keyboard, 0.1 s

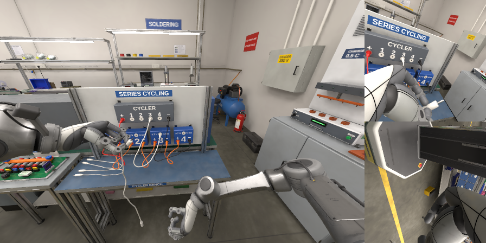R -57 621 281, -88 45 18, 0 37 -93, 13, tips 16 30 122, 18 72 124, 7 47 80, -11 44 72. L -163 220 291, 83 56 1, 1 0 -100, 0, tips 18 -40 122, 20 -61 123, 7 -47 73, -11 -44 65. Base. Camera 1339, 0 44 90, 100 0 0

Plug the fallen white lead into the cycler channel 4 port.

R> a16 f6 k4 e2 j1
